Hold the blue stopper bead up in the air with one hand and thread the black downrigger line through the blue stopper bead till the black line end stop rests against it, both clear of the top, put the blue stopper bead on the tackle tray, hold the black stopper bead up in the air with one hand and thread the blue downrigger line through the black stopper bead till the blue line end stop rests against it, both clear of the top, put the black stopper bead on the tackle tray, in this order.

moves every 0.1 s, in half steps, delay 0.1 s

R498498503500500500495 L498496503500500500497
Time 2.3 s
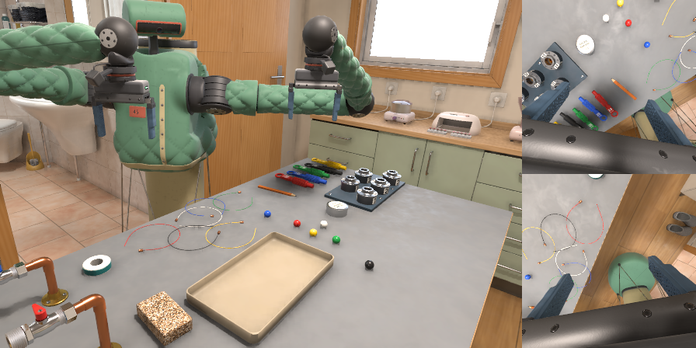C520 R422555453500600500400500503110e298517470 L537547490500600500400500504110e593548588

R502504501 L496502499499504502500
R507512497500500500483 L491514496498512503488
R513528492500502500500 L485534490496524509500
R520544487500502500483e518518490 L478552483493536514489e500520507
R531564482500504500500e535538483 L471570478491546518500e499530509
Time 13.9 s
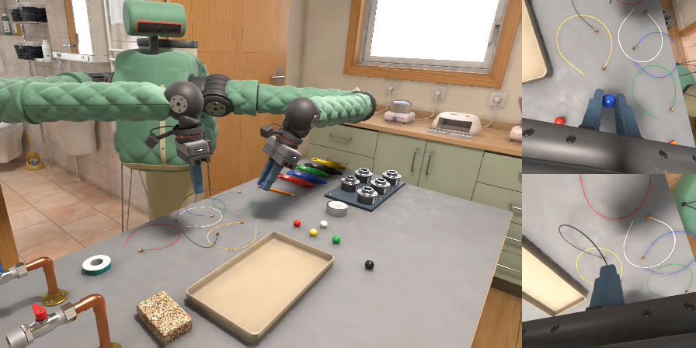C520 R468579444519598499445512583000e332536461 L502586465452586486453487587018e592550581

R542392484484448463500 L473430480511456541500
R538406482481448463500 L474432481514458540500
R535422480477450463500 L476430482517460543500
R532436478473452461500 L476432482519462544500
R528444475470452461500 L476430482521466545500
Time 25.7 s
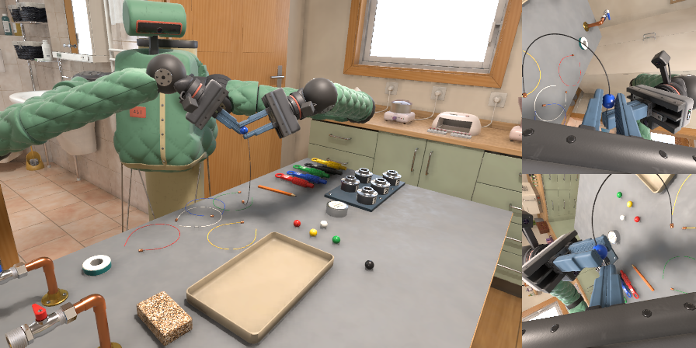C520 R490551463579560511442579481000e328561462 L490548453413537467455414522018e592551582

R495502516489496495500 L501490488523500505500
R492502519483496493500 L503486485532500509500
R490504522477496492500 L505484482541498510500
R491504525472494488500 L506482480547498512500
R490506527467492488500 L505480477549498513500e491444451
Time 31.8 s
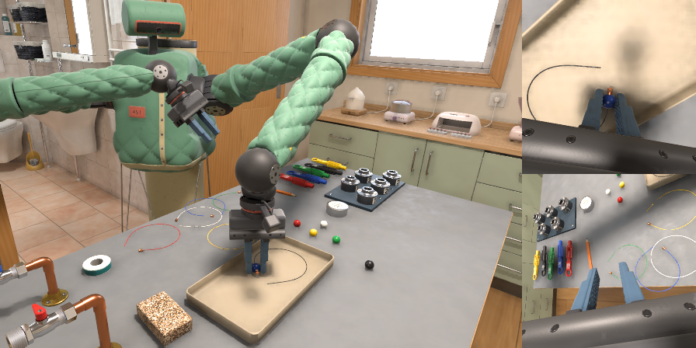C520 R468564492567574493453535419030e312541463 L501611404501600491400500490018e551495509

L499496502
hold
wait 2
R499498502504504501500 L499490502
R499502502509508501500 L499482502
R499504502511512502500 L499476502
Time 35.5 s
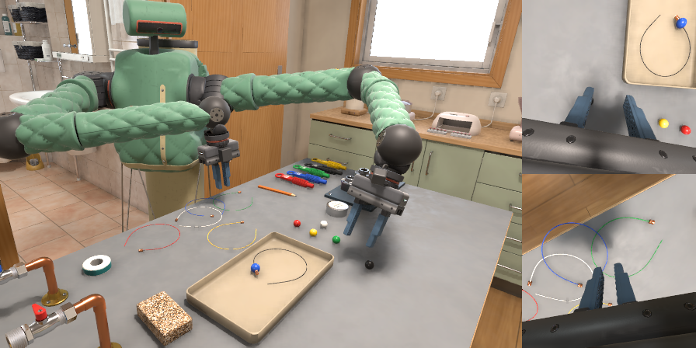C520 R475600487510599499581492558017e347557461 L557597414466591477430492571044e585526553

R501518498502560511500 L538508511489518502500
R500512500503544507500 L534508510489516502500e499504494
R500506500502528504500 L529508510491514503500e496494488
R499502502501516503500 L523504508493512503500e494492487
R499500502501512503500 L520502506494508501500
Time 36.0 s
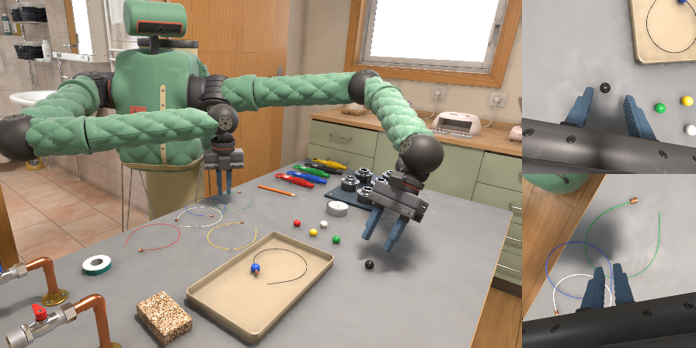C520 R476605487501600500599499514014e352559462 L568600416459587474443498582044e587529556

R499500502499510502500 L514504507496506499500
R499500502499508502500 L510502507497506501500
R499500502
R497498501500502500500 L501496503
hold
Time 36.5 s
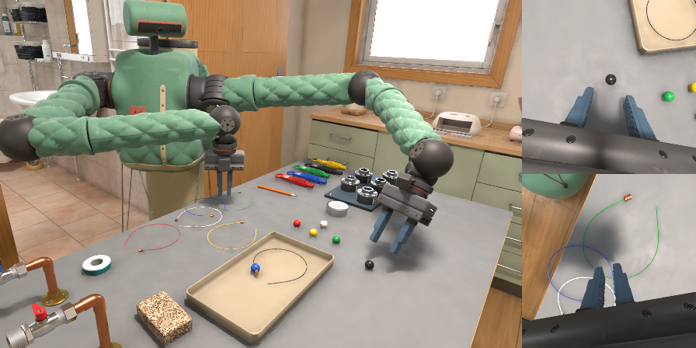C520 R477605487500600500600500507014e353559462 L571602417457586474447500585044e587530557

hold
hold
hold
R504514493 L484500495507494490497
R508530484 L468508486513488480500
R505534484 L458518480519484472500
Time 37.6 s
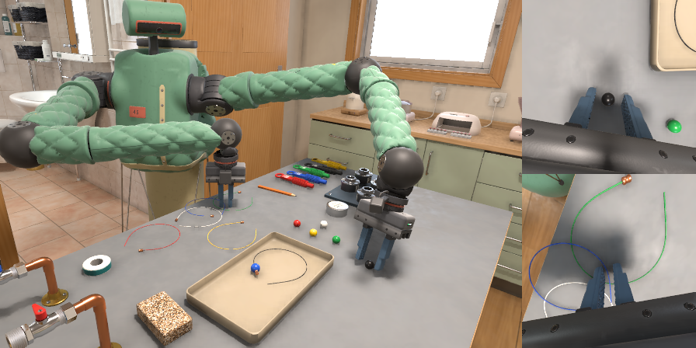C520 R478614483500600500600500507014e354563462 L563612412478596482437500578038e581520544

hold
L496494502
hold
R499498502
R499498502500500500486 L499496502500500500461
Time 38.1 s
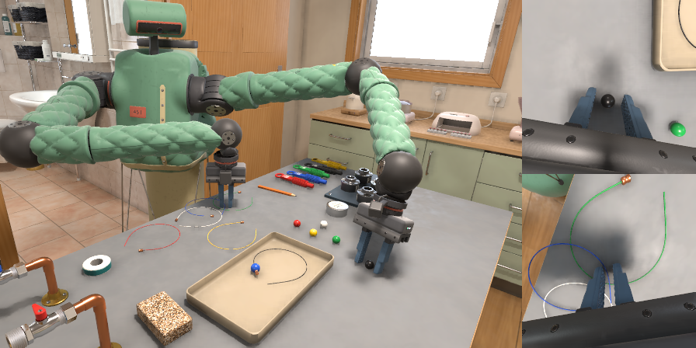C520 R478614483500600500600500507014e353563463 L563612412478596482437500578038e581520544

hold
R499496502
L498494503
hold
hold
R497494501 L498490503500498500500
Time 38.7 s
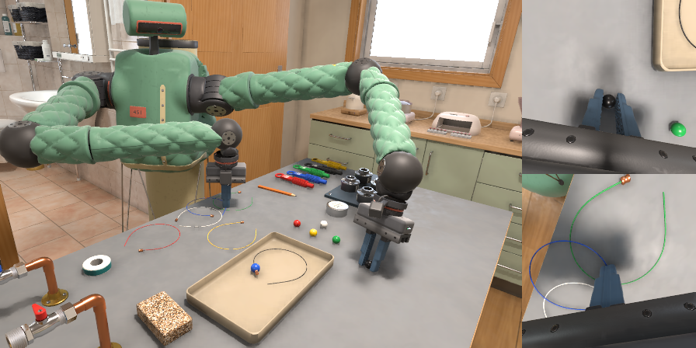C520 R478614483500600500600500507000e354563463 L563612412478596482437500578018e581520543

R495474497 L496466502499492504500
R492448490501500498500 L489438502501482513500
R489420481503498495500 L465406506502466526500
R488398475506498492500 L438390510505454537500
R487384472508496484500 L410392513510448543500
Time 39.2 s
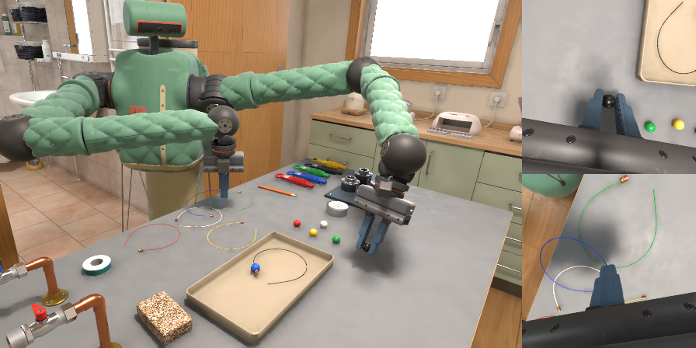C520 R476602480502600502600498508000e351558462 L558598412470593479425490565018e582519547

R489382473512494479500 L392408515512448547500
R489382469515492474500 L379414516516448549500
R492382468517490471500 L378414518517450550500
R492386461518488466500 L380414519522452550500
R491388451520488463500 L378414518525452553500
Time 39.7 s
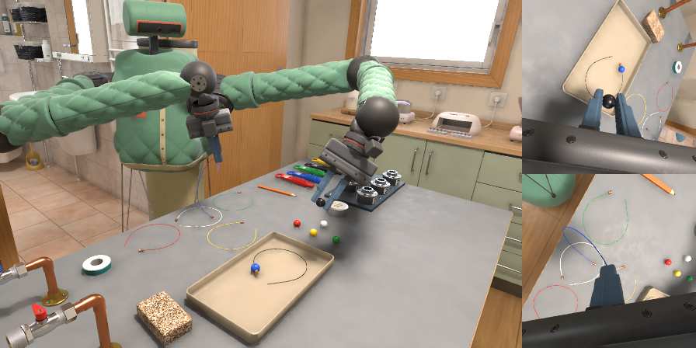C520 R474569471526595516595472513000e339553461 L527573417444577470417446518018e585518557

R492394440520488458500 L378412518527456554500
R492398432520488456500e488552504 L378414518529460555500
R492402425519488453500 L380412519530462556500
R495408420520490451500 L382414518533464555500e494492487
R504424421518492454500 L398424516530472549500e498510484
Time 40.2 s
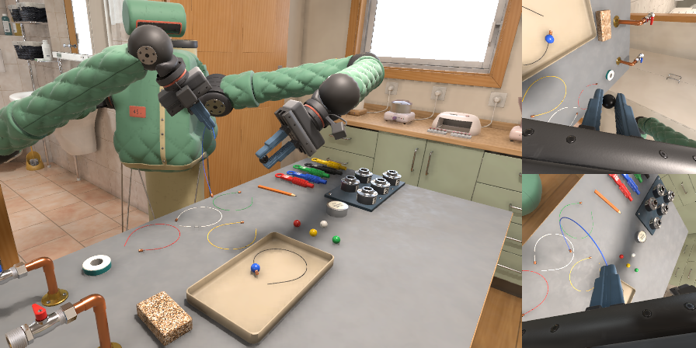C520 R472543452557574535575435514000e334563462 L496551421424554464453416473018e585516559

R517442427515492459500 L416440514526480541500e497512479
R529476449508494474500 L447460511516488527500e498510482
R533502472504498486500 L468474508509492515500e497506483
R521508490 L488488504e497504486
R507502500
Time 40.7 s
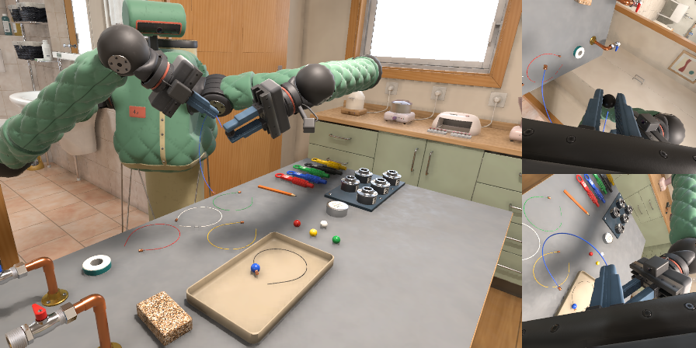C520 R477537440569558543559420512000e340569462 L484542423418543462475413457018e585518558

hold
L495496504500500500500
hold
L499498502
hold
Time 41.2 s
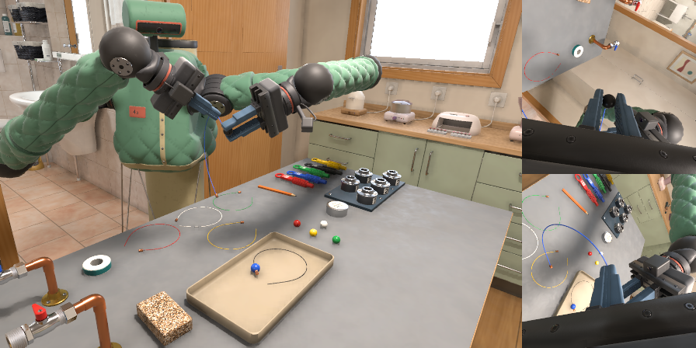C520 R478537440569558543559420512000e341570463 L484542423418542462475413457018e585518558

hold
hold
hold
hold
L498496503
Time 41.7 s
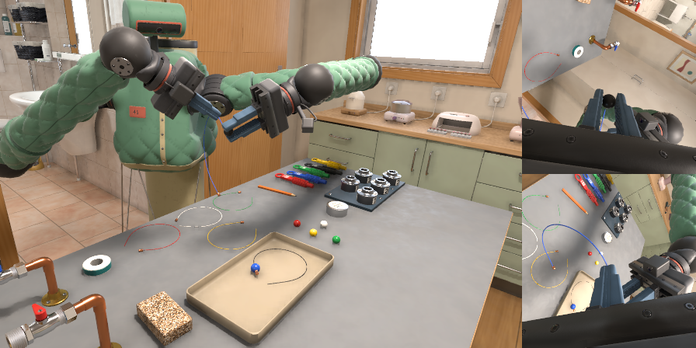C520 R478537440569558543559420512000e341570463 L484542423418543462475413457018e585518558

hold
hold
hold
hold
hold
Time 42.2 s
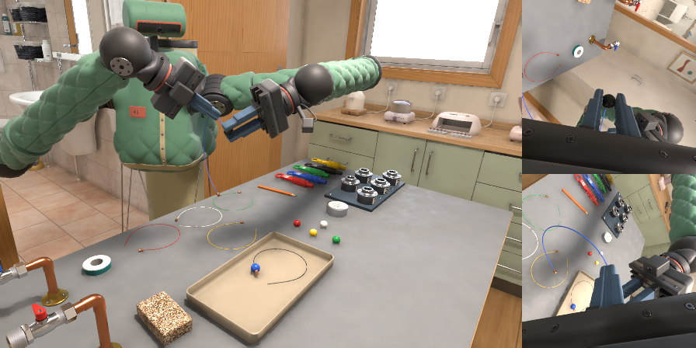C520 R478537440569558543559420512000e341570463 L484542423418543462475413457018e585518558

hold
hold
hold
hold
hold
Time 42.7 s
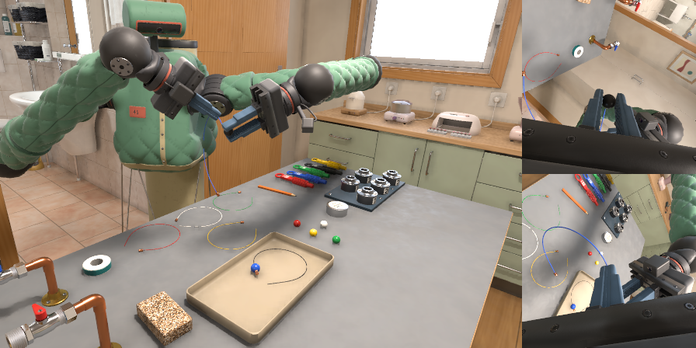C520 R478537440569558543559420512000e341570463 L484542423418543462475413457018e585518558

hold
hold
hold
hold
hold
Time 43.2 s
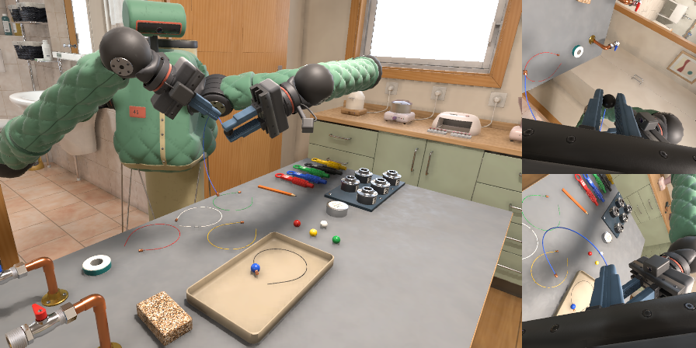C520 R478537440569558543559420512000e341570463 L484542423418543462475413457018e585518558

hold
hold
hold
R501496503493496496500
R503496502490492493500
R501498503492492494500
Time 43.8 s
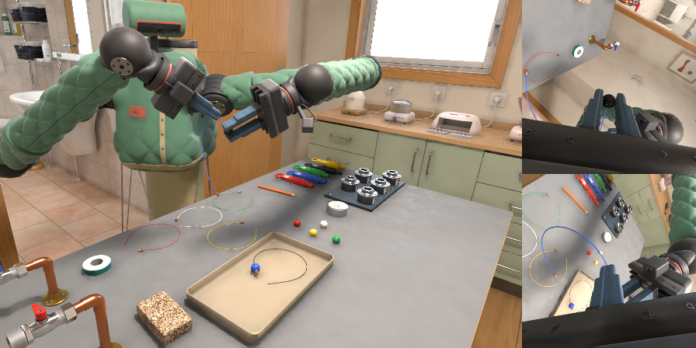C520 R478537440570558543557419516000e342570463 L484542423418543462475413457018e585518558

hold
L498496503
hold
hold
hold
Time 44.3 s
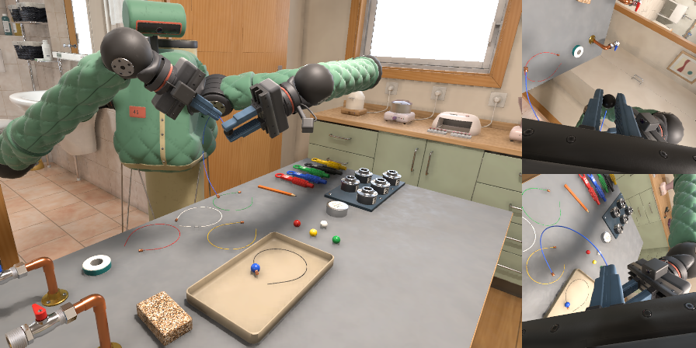C520 R478537440569558543556419518000e342570463 L484542423418543462475413457018e585518558

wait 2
R499498502
R499500497
R502500494
R503500492
R503500492
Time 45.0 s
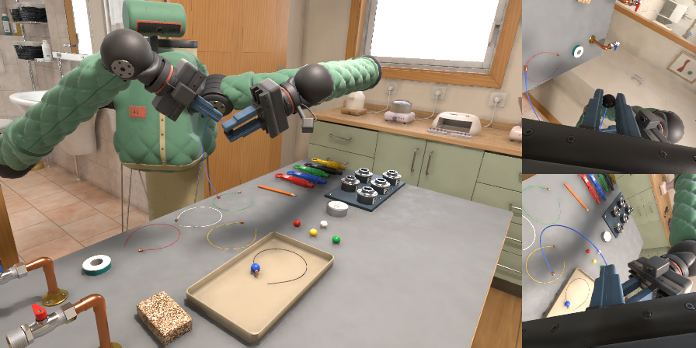C520 R479538439569558543556419518000e343570463 L484542423418543462475413457018e585518558

hold
R499496502
hold
hold
hold
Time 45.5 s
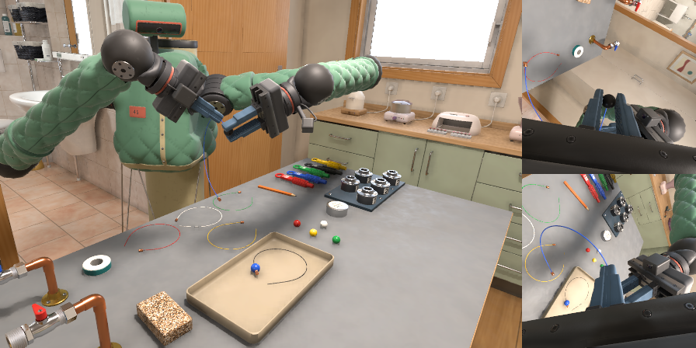C520 R479538438569558543556419518000e343570463 L484542423418543462475413457018e585518558

hold
hold
hold
R502498494
R504502486
R507504483
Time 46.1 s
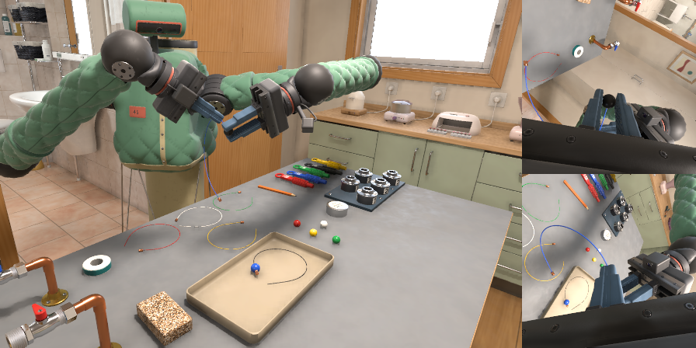C520 R480539436569558543556419518000e344570463 L484542423418543462475413457018e585518558

R507504483
R507502483
R505502484
R507502483
R505502484
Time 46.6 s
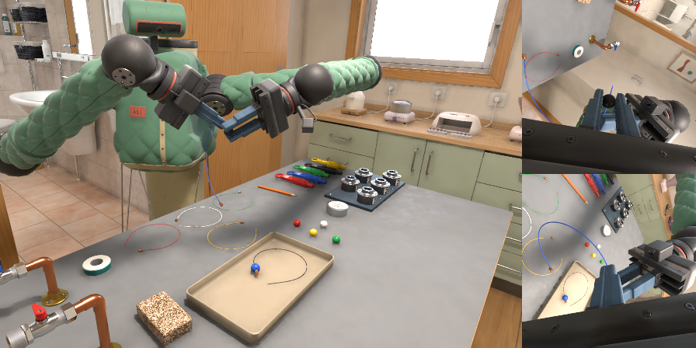C520 R482541431569558543556419518000e347568463 L484542423418543462475413457018e585518558

R504500491
hold
hold
hold
hold
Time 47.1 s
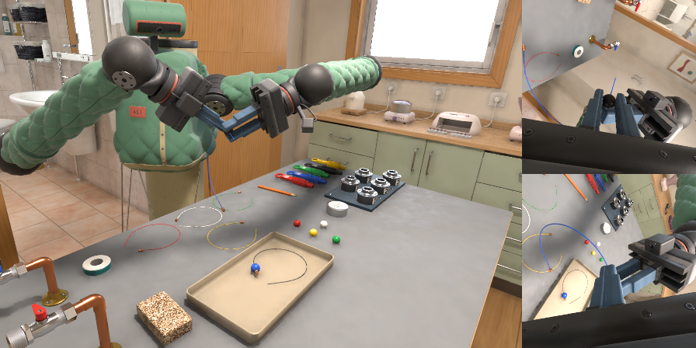C520 R483541430569558543556419518000e348568463 L484542423418543462475413457018e585518558

hold
hold
hold
hold
hold
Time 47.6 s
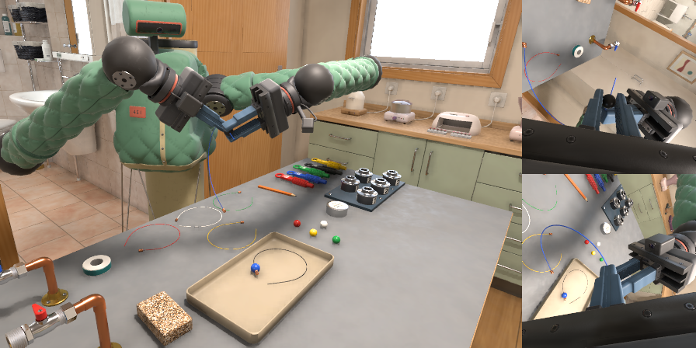C520 R483541430569558543556419518000e348568463 L484542423418543462475413457018e585518558

hold
hold
hold
hold
hold
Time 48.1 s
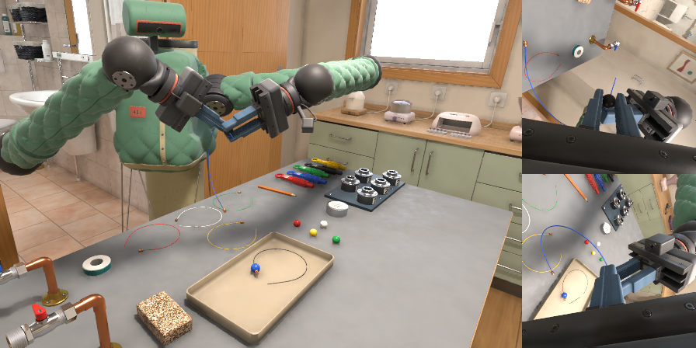C520 R483541430569558543556419518000e348568463 L484542423418543462475413457018e585518558

hold
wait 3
R496496502500500500513
hold
hold
hold
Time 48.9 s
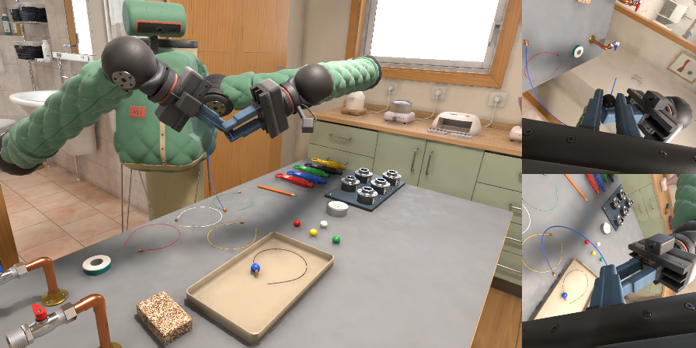C520 R483541430569558543556419518011e348568463 L484542423418543462475413457018e585518558

hold
hold
R491490499
R478478490
R472474477
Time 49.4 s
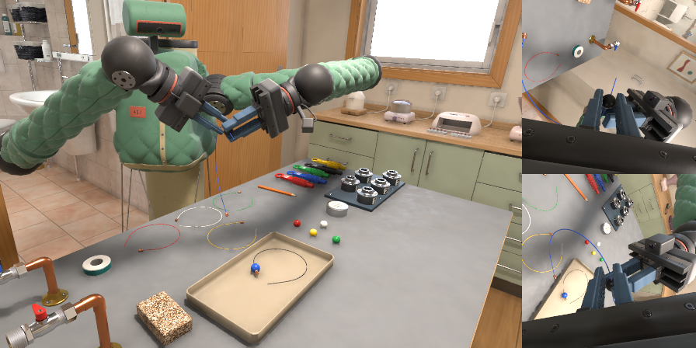C520 R482540429569558543556419518013e347567462 L484542423418542462475413457018e585518558

R482480459
R499492447
R517504442
R528514458
R529518488
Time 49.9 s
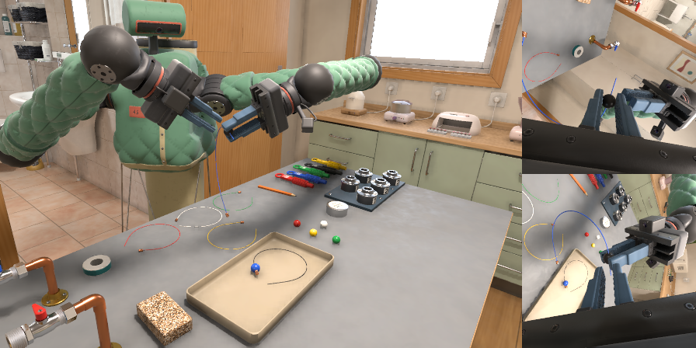C520 R481538416569558543556419518013e353561462 L484542423418543462475413457018e585518558

R528518512
R526520519
R518514517
R508506510
R501500506
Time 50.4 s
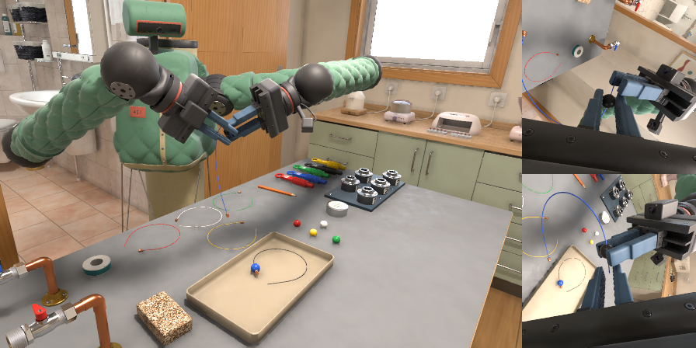C520 R488544418569558543556419518013e356563463 L484542423418543462475413457018e585518558

hold
R498496503
R498496503500500500497
hold
hold
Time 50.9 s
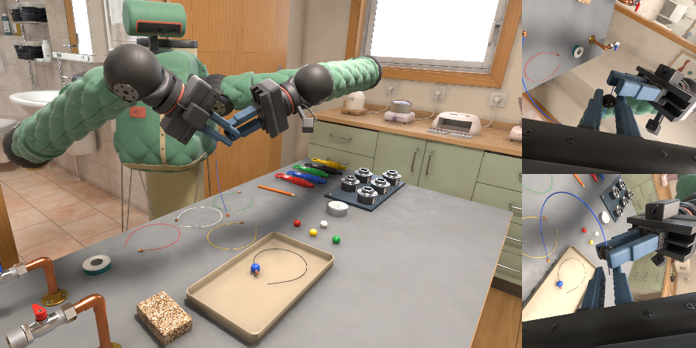C520 R488544418569558543556419518011e356563463 L484542423418543462475413457018e585518558

R496496502500500500497
hold
R498496503500500500497
hold
hold
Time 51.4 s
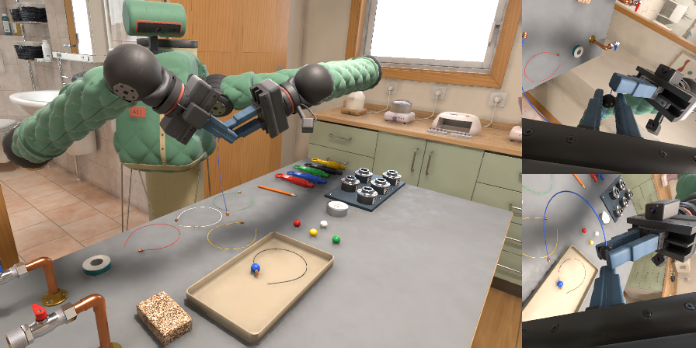C520 R488544418569558543556419518000e356563463 L484542423418543462475413457018e585518558

L497496505
R497498501501502498500 L496494509497502498500
R498498499504504501500 L494492513492504497500
R499500497506504502500 L492490519491504496500
R501498496509506504500 L492490523486504493500
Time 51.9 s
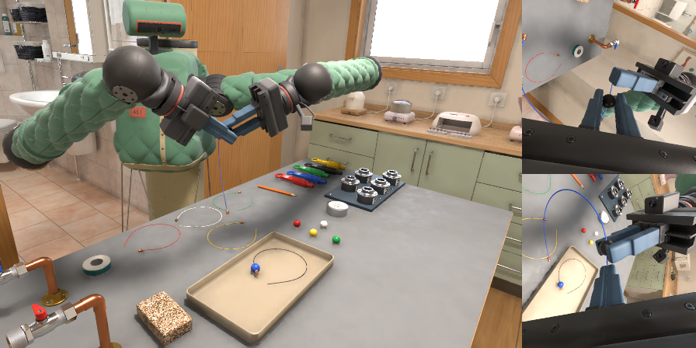C520 R488544418570557543557419515000e356564463 L483542424418542462473412460018e585519558

R501502496513508506500 L491488528473506490500
R499502494519508508500 L488486533466508487500
R500506493527510510500 L487482537458508484500
R499506490533512512500e541502508 L487478542454510482500
R501508488534512510500 L488476547457512486500
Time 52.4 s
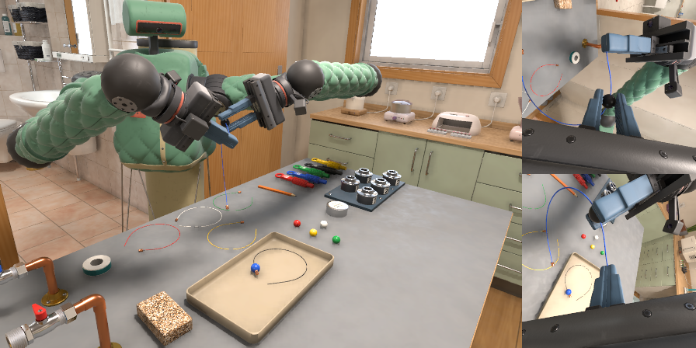C520 R489546415569553549563423494000e360563464 L481539433420539454460409492018e589527567

R499510487534514510500 L490474551463512487500
R499508487528514509500 L492476552474512492500
R497508486522514507500 L493474551484512495500
R497508486518514505500 L495472552494514498500
R496508488517514504500 L496470553502514501500
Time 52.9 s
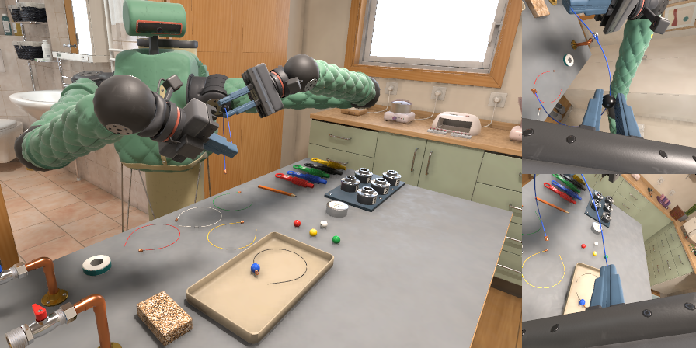C520 R489549411572546552566432470000e362565464 L480533444418534454455412516018e591536574

R496510488515514503500 L499470552506514502500
R494512487514514504500 L503466550509512501500
R493514488514512504500 L504464548509512501500
R493512488517512504500 L507462548511514502500
R495514489517514504500 L508462546518514502500
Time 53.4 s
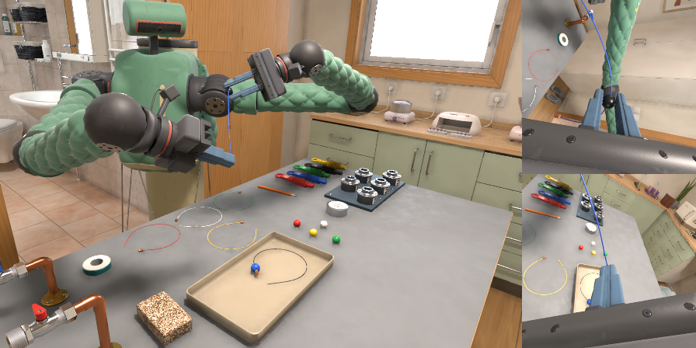C520 R488553407576542550564440453000e360569464 L481526457413535466458411515018e592542578

R492514490517514504500 L510460543525512502500
R491516492518512502500 L509460537535512502500
R492512494516510501500 L511464531537510503500
R493510496513508502500 L508468524531508501500
R496506499509506501500 L507476519523506501500
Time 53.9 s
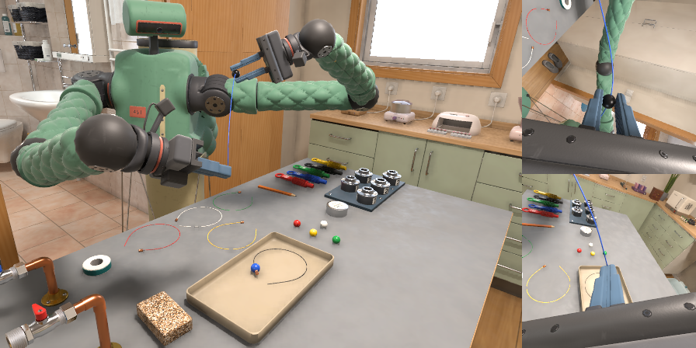C520 R487558404581536547559450436000e357574465 L485516466410540486460408494018e592538577

R497504501506504502500 L503482514517506499500
L502490508
hold
L498496503
hold
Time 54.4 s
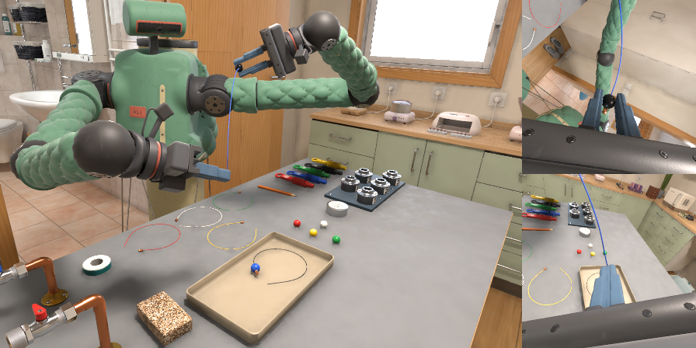C520 R487559404581535547558453434000e356575465 L485514468409541491460409488018e591536576

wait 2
R496496502501500498513
hold
R498498503
hold
R489492495499500502500 L497504493502500497500
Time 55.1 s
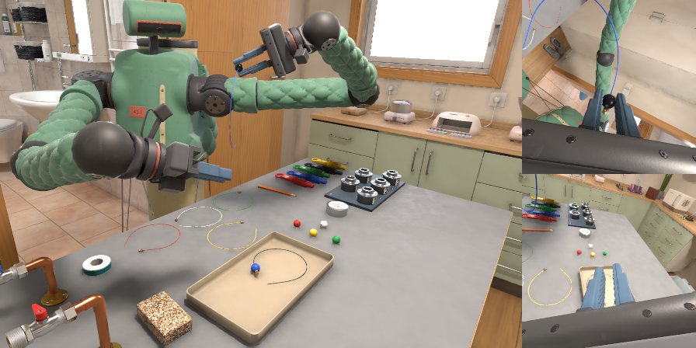C520 R487559404581534547558453434013e356576465 L485514468409541491460409488018e591536576

R471480476498500503500 L498518474506500487500
R439476465493500510507 L496538447508502477500e484430448
R402482467483500525500 L498558420512504464500e473404425
R377490476477500538507 L500570402513506458500e459384406
R368498489473500544500 L502574396509506453500e445380394
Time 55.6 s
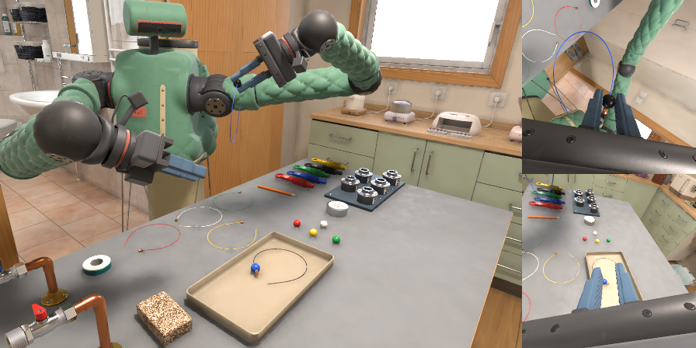C520 R468556397574552542566457438027e345566462 L485526451421561498440422482018e586516562

R382504501474500543503 L506574393505506453500
R410502503480500534500 L510576391503506452500
R447500504488500521500 L510574391500506452500
R477500502 L509576388499508451500
L508574390499508451500
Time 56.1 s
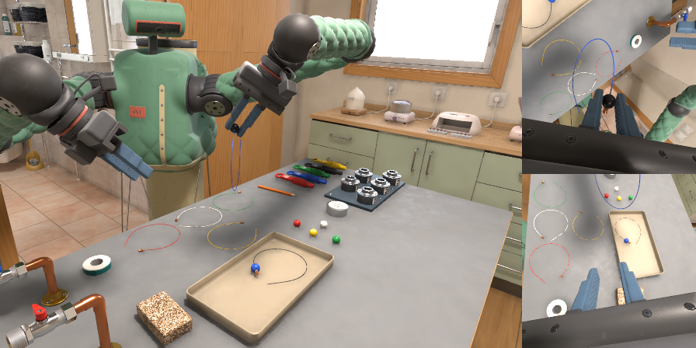C520 R449557397558574533575466443030e329557461 L487547423453588505413454485018e567492535

L509574388499508451500
L508570390499508451500
L508570390500508452500
L507574402497506457500
R498496503 L506582430494504470500
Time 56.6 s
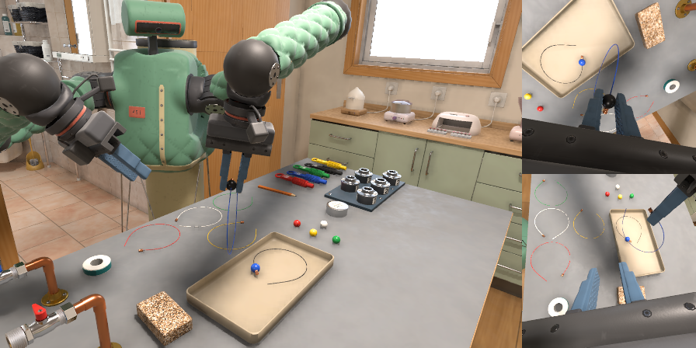C520 R449557397558574533575466444030e329557461 L489567394492599507401493492018e539482506

L513584463492502483500
R499494504499500502500 L523584487491500492500
L539574499
L554562505
L563554506
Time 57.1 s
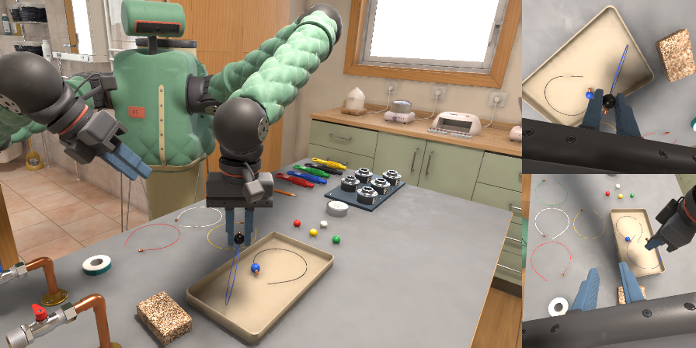C520 R449557397558575533576467444030e329556461 L497588388500600503400500493018e538489500

L560552506
R496496502 L555554508
L548558508
L537556510
L523552513
